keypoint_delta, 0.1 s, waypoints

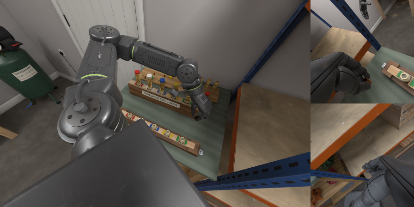R 367 489 -212, -63 48 61, 74 62 28, 81, tips 13 -10 103, 18 89 104, 3 90 105, -11 90 102, -24 88 86. L 171 425 255, 0 100 1, -72 0 69, 3, tips 13 -31 105, 21 -47 106, 5 -46 105, -8 -35 49, -18 -34 45. Base. Head 53 53. Camera 594, 0 80 61, 100 0 0

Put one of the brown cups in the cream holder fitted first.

R501499501499503497499502497 L469538462501501496494501501t501492498i498507497m500503498r500500500l500500499 B500500500 E499500
